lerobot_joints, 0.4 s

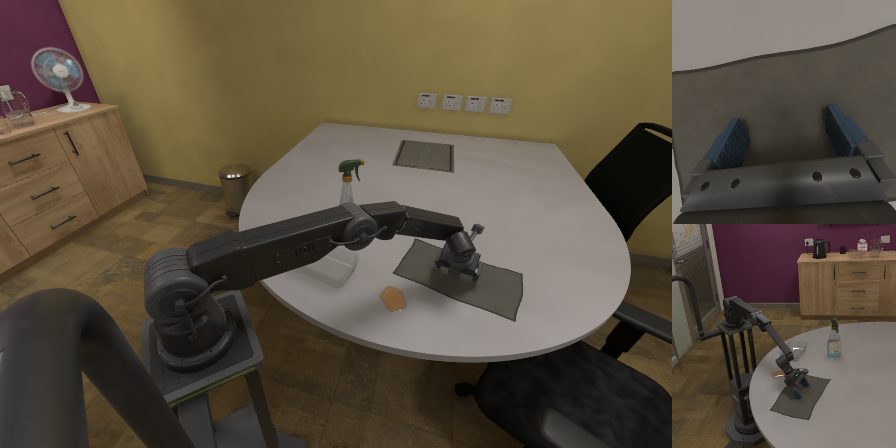R joints 0 84 31 27 37 -48, 702 13 22, 49 28 -83, 50 -86 0, 94. Camera 61 -422 654, 38 73 -57, 88 -47 0
{"j1.pos": -0.4, "j2.pos": 84.0, "j3.pos": 31.4, "j4.pos": 27.3, "j5.pos": 37.3, "j6.pos": -47.8, "grip.pos": 100}

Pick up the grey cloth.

{"j1.pos": -0.4, "j2.pos": 84.6, "j3.pos": 31.1, "j4.pos": 27.6, "j5.pos": 37.0, "j6.pos": -48.1, "grip.pos": 89}
